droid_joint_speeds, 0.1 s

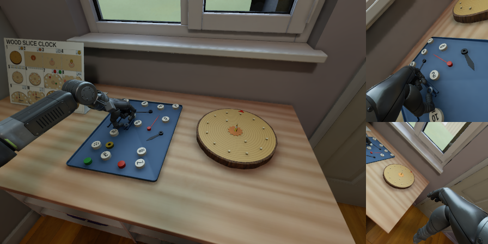R joints 169 81 -89 114 -72 116 -142, 300 -379 362, 1 0 -100, 100 0 1, 96, tips 15 -12 123, 21 106 124, 4 106 125, -13 107 122, -28 104 102. L joints 89 44 -74 69 84 -57 -9, 682 267 17, 0 0 -100, -86 51 0, 15, tips 17 -26 107, 17 -67 108, 6 -43 74, -10 -40 66, -21 -39 60. Torso joints 158. Base. Head 3 29. Camera 187 4 463, 75 5 -66, 5 -100 -1

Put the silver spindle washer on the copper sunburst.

[0.00, 0.00, 0.00, 0.00, 0.00, 0.00, 0.00, 0.00, 0.000, 0.000, 0.000, 0.000, 0.000, 0.000, 0.000, 0.000, 0.000, 0.000, 0.000, 0.000, 0.000, 0.000, 0.000, -0.05, 0.01, 0.00, 0.02, -0.02, 0.05, 0.00, 0.85, 0.000, 0.000, 0.000, 0.000, 0.000, 0.000, 0.000, 0.000, 0.000, 0.000, 0.000, 0.000, 0.000, 0.000, 0.000, 0.000, 0.000, 0.000, 0.00, 0.00, 0.00]
